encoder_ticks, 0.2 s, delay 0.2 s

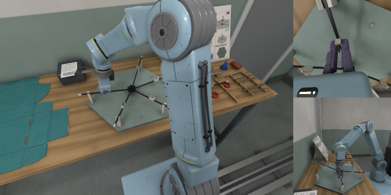R joints 1 22 27 104 -17 60 99, 496 194 819, 0 17 -98, 100 0 0, 9. Torso joints 282. Base. Camera 14 159 1268, 63 -22 -75, -33 -95 0
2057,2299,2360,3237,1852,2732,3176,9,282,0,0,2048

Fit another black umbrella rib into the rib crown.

2057,2299,2360,3237,1852,2732,3175,24,282,0,0,2048
